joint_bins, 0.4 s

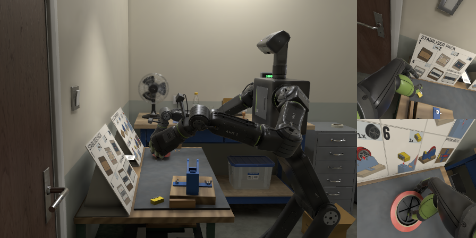R joints 46 34 -33 68 29 -90 63, 576 -360 51, -18 24 -95, 59 -75 -30, 51, tips 15 9 124, 24 75 126, 6 75 125, -10 43 56, -22 42 51. L joints 48 59 -28 76 92 -63 40, 588 369 254, 11 -78 -61, -93 -30 23, 8, tips 15 -30 124, 15 -63 125, 7 -44 74, -10 -40 66, -21 -39 59. Torso joints 474. Base. Camera 613 1512 556, -8 -98 -17, -100 8 2

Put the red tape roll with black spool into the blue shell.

128 128 128 128 128 128 128 96 128 128 128 128 128 128 128 128 128 128 128 128 128 128 128 128 128 128 128 128 128 128 238 129 160 127 134 98 127 127 82 170 128 128 128 128 128 128 128 128 128 128
